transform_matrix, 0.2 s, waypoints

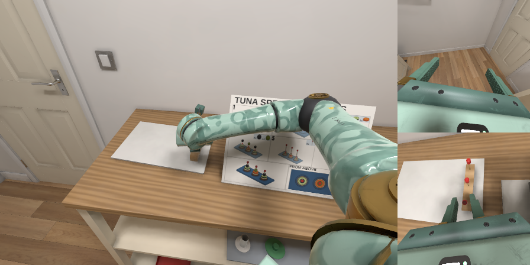R 535 -359 96, 55 -39 -74, -58 -82 1, 28. L 281 573 324, 82 39 -43, 37 -92 -12, 110. Base. Head -38 38. Camera 124 -54 534, 62 -49 -61, -62 -78 0
right matrix: 0.603 -0.579 0.548 0.535 -0.424 -0.815 -0.394 -0.359 0.675 0.005 -0.738 0.096; gripper: 0.028
left matrix: 0.442 0.370 0.817 0.281 0.058 -0.921 0.385 0.573 0.895 -0.123 -0.429 0.324; gripper: 0.110
base: 0.000 0.000 0.000
head: -0.671 0.660

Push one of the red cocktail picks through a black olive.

right matrix: 0.603 -0.578 0.550 0.535 -0.423 -0.816 -0.394 -0.359 0.676 0.005 -0.736 0.084
left matrix: 0.441 0.370 0.817 0.281 0.059 -0.921 0.385 0.573 0.895 -0.122 -0.428 0.324
